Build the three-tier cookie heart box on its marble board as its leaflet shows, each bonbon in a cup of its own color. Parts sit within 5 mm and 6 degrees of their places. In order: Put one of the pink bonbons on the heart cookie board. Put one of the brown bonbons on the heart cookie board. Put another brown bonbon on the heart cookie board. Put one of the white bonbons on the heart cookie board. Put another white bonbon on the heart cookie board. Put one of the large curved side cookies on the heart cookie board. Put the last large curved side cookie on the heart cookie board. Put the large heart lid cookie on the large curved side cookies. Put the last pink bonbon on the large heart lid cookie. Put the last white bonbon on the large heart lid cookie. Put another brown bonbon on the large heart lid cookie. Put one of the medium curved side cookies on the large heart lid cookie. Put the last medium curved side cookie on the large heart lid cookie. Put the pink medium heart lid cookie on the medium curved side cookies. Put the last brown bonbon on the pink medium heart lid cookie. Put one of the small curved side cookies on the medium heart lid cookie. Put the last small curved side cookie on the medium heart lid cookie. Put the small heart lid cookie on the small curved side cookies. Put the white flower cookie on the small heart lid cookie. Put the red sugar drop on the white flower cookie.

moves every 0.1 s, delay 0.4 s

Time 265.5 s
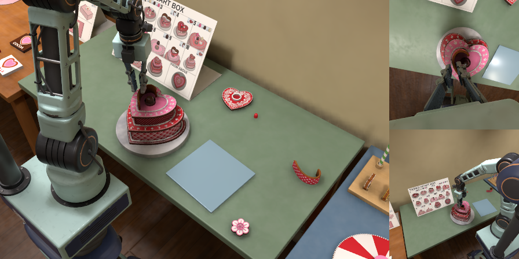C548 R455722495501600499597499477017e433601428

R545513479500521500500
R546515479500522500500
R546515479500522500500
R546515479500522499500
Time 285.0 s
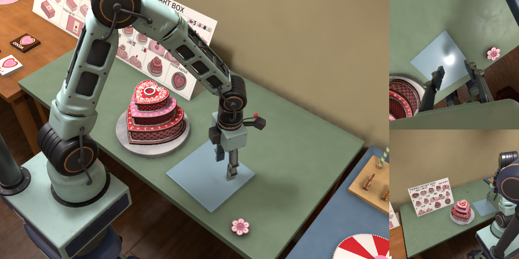C548 R522745429499600500537501407062e463609428

R507511461
R504506471499501499500
R502502482
R501501492
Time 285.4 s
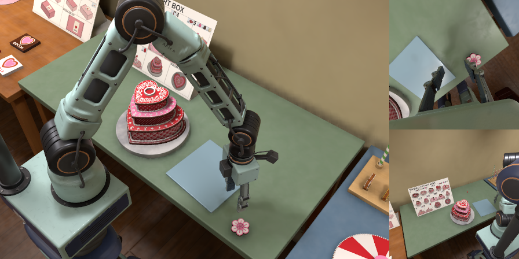C548 R528753408499600500535501406062e475614421

R501500498500500500500
hold
hold
R499505500
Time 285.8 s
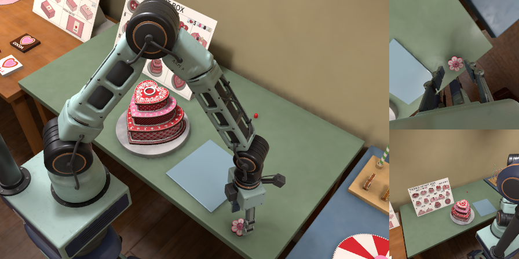C548 R530757395499600500534500406062e480616415

R499510500500501500500
R499513500
R499514500
R499513500
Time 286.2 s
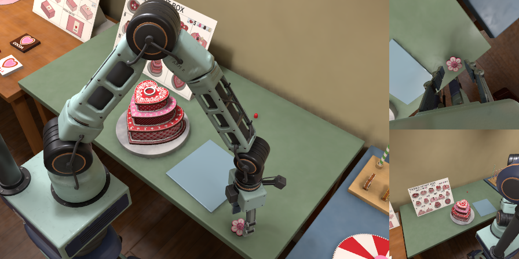C548 R530757395499600500534500406062e480617415

R499510500
R500505500
R500502500
hold
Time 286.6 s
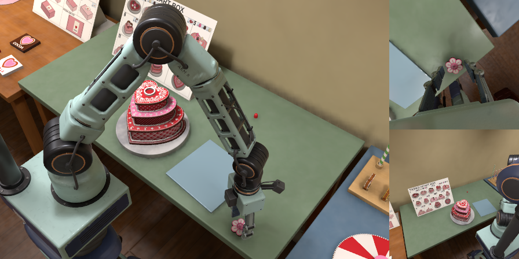C548 R530762395499600500533500406062e484619414

hold
R500500500499501500485
hold
R500500500500500500500
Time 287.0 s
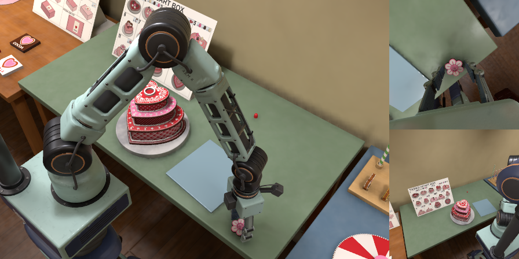C548 R529765395499600500533500406062e485621414

hold
hold
hold
R500494501
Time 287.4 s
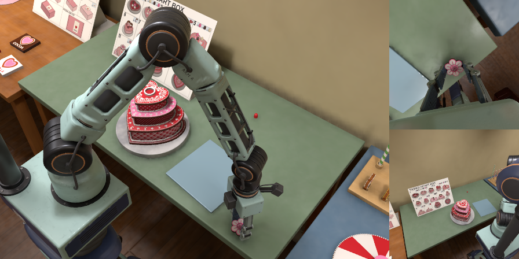C548 R529765395500600499532500405050e485621415

R499486505
R498477516
R496470528
R494468537
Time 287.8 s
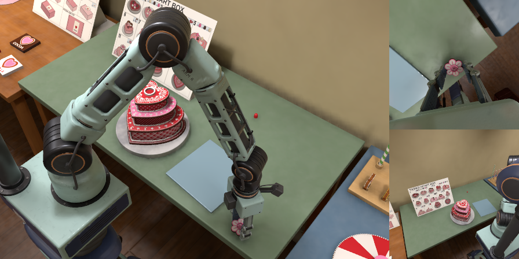C548 R529764395499600500532500405049e485621414

R491470543
R489472547
R487474547
R485475546
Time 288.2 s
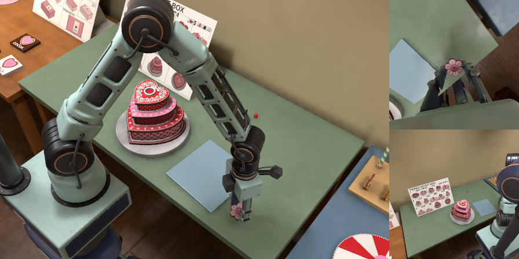C548 R529755401500600500532500405049e477615418

R482476547
R479478546
R477478546
R475479544
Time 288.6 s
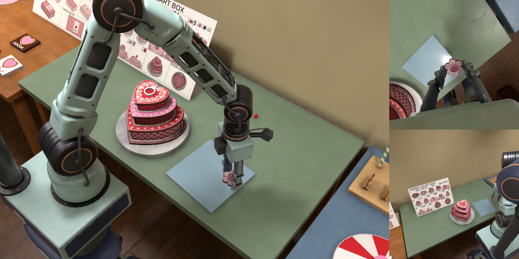C548 R523741424500600499532499405049e463608425

R473480544
R471481542
R468482541
R465483540
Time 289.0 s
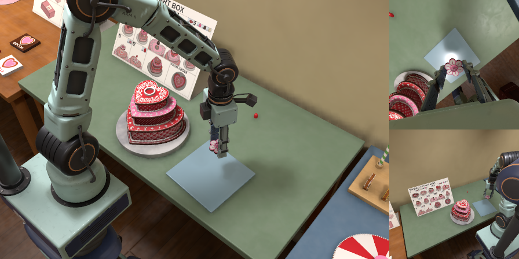C548 R514731444500600499532499405049e451604426

R464484538
R462485537
R460486535500500501500
R457489533
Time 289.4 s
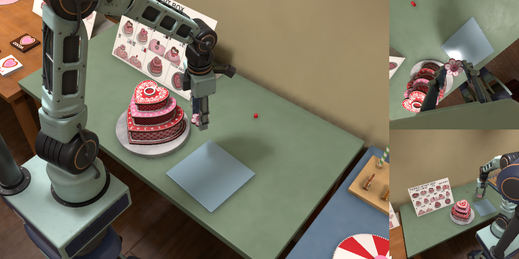C548 R501723462501600499532499405049e441601424

R456492531
R458496529
R462500525
R474506516
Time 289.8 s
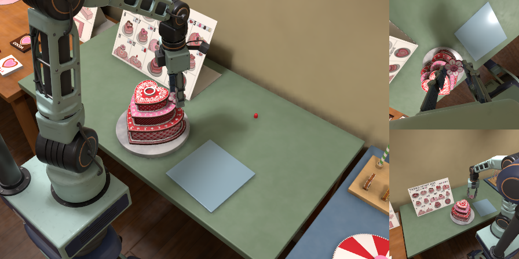C548 R484716478501600499532499405049e435600422

R487509508
R495506502
R499502500
hold
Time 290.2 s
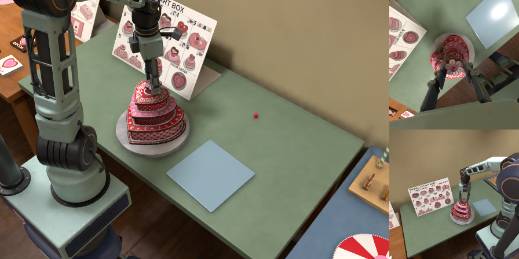C548 R466715490501600499532499405049e432600423

R501500500
hold
hold
R500501500
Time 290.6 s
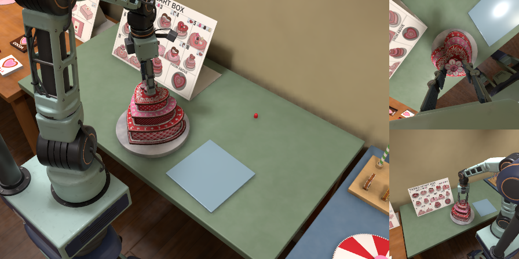C548 R464717491500600499532499405049e432600424

R500504500
R500506500
R500506500
R500505500
R500505500
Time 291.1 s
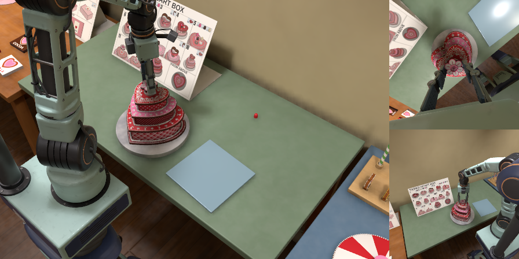C548 R464718491500600499532499405049e432600425

R500504500
R500503500
R500502500500500499508
hold
